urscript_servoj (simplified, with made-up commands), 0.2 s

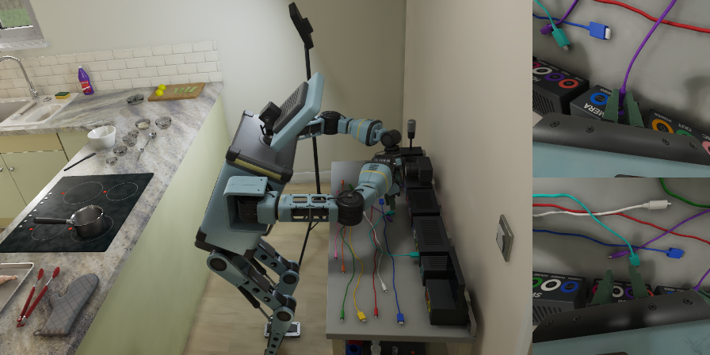R joints 113 3 -87 73 79 -86 46, 561 45 78, 13 5 -99, -39 92 0, 27. L joints 106 45 -83 80 95 -69 33, 613 245 46, 14 -35 -93, 0 93 -36, 11. Torso joints 396. Base. Camera 412 -1521 1239, -19 83 -53, 98 14 -13
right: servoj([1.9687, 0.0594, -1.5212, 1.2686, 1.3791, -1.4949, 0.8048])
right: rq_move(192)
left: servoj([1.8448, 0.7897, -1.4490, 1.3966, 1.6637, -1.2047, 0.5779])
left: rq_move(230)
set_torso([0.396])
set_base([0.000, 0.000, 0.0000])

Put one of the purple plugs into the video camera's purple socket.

right: servoj([1.9554, 0.0109, -1.5150, 1.2215, 1.3846, -1.4768, 0.6611])
left: servoj([1.8460, 0.7597, -1.4437, 1.3402, 1.6559, -1.1971, 0.5552])
left: rq_move(255)
